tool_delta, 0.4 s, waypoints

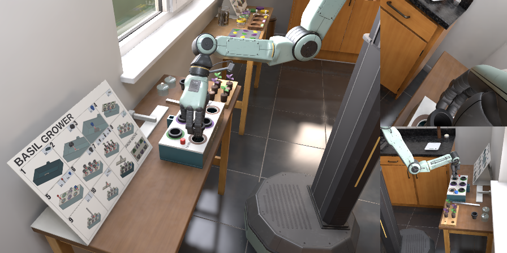R 23 594 795, 1 100 1, -32 1 -95, 41, tips 20 24 149, 31 84 149, 9 85 150, -13 51 68. Base. Camera 730, 0 60 80, 100 1 0

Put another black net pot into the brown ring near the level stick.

R500500503499500500485t500510499i500496500m500494498r500500500 B500500501
